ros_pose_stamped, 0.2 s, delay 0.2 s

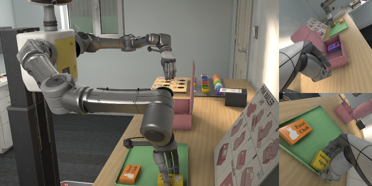R 677 -549 866, 18 -6 -98, -5 100 -7, 46, tips 13 19 134, 25 81 135, 7 81 135, -12 80 132. L 601 194 1003, 6 -16 -98, -36 92 -17, 6, tips 17 -39 134, 25 -61 135, 7 -61 136, -11 -62 131. Base. Camera 755 -1296 1347, -20 94 -28, 98 20 -3
right_pose: {position: {x: 0.6770, y: -0.5492, z: 0.8661}, orientation: {x: -0.027, y: 0.995, z: -0.031, w: 0.089}}
right_gripper: {position: 0.0456}
right_thumb: {thumb_x: 0.0134, thumb_y: 0.0192, thumb_z: 0.1340}
right_index: {index_x: 0.0250, index_y: 0.0808, index_z: 0.1354}
right_middle: {middle_x: 0.0065, middle_y: 0.0813, middle_z: 0.1353}
right_ring: {ring_x: -0.0117, ring_y: 0.0804, ring_z: 0.1317}
left_pose: {position: {x: 0.6013, y: 0.1939, z: 1.0028}, orientation: {x: -0.187, y: 0.978, z: -0.086, w: 0.016}}
left_gripper: {position: 0.0060}
left_thumb: {thumb_x: 0.0166, thumb_y: -0.0391, thumb_z: 0.1343}
left_index: {index_x: 0.0253, index_y: -0.0612, index_z: 0.1353}
left_middle: {middle_x: 0.0067, middle_y: -0.0614, middle_z: 0.1358}
left_ring: {ring_x: -0.0114, ring_y: -0.0618, ring_z: 0.1312}
base: {forward: 0.0000, left: 0.0000, turn_left: 0.000}

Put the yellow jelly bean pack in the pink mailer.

right_pose: {position: {x: 0.6773, y: -0.5486, z: 0.8818}, orientation: {x: -0.027, y: 0.995, z: -0.031, w: 0.089}}
right_gripper: {position: 0.0310}
right_thumb: {thumb_x: 0.0134, thumb_y: 0.0310, thumb_z: 0.1319}
right_index: {index_x: 0.0240, index_y: 0.0755, index_z: 0.1342}
right_middle: {middle_x: 0.0065, middle_y: 0.0782, middle_z: 0.1346}
right_ring: {ring_x: -0.0117, ring_y: 0.0781, ring_z: 0.1315}
left_pose: {position: {x: 0.6013, y: 0.1936, z: 1.0028}, orientation: {x: -0.187, y: 0.978, z: -0.087, w: 0.016}}
left_gripper: {position: 0.0057}
left_thumb: {thumb_x: 0.0164, thumb_y: -0.0390, thumb_z: 0.1345}
left_index: {index_x: 0.0253, index_y: -0.0610, index_z: 0.1353}
left_middle: {middle_x: 0.0072, middle_y: -0.0619, middle_z: 0.1358}
